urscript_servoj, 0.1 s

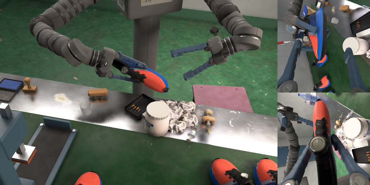R joints 29 67 -23 100 -72 72 -11, 538 -282 292, 31 87 -39, 19 -45 -87, 42. L joints 74 -2 -43 44 139 -110 64, 600 -147 334, -34 -81 -47, 3 49 -87, 124. Camera 1322 -648 956, -68 32 -66, 40 92 3
servoj([0.5020, 1.1686, -0.3959, 1.7472, -1.2640, 1.2502, -0.1939]) # right
rq_move(169) # right
servoj([1.2906, -0.0339, -0.7565, 0.7665, 2.4333, -1.9266, 1.1182]) # left
rq_move(0) # left

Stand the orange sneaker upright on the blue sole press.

servoj([0.4523, 1.2923, -0.3956, 1.7808, -1.3195, 1.1812, -0.0986]) # right
rq_move(186) # right
servoj([1.3053, -0.0318, -0.7804, 0.7416, 2.3719, -1.9644, 1.0279]) # left
